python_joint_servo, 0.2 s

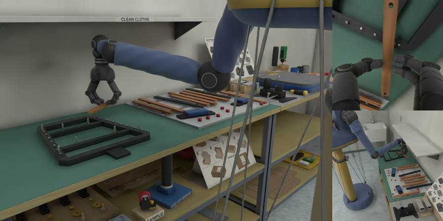R joints 16 9 4 87 26 -106 -32, 763 -411 837, 0 0 -100, 100 1 0, 19, tips 0 -22 159, 15 19 160, -15 19 160. Torso joints 925. Base. Camera 82 763 1199, 30 -91 -28, -95 -32 0
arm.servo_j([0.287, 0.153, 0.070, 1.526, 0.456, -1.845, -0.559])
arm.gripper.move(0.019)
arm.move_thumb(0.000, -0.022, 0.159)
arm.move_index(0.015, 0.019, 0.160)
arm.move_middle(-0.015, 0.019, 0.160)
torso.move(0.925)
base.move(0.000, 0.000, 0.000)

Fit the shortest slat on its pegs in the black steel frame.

arm.servo_j([0.331, 0.137, -0.005, 1.476, 0.527, -1.833, -0.401])
arm.gripper.move(0.004)
arm.move_thumb(0.000, -0.018, 0.156)
arm.move_index(0.015, 0.015, 0.158)
arm.move_middle(-0.015, 0.016, 0.159)
